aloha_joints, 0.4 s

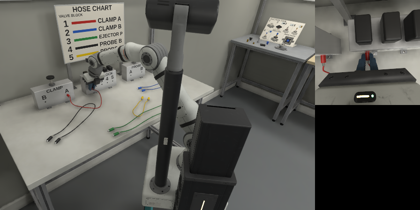R joints -60 36 77 -7 42 15, 433 608 910, 28 32 -90, 76 -65 1, 11. Torso joints 353. Base. Camera -629 168 1513, 84 3 -54, 8 -99 7
[-1.047, 0.631, 1.352, -0.126, 0.729, 0.261, 0.10, 0.353, 0.000, 0.000, 0.000]

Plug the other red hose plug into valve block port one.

[-1.046, 0.631, 1.355, -0.127, 0.703, 0.263, 0.00, 0.353, 0.000, 0.000, 0.000]
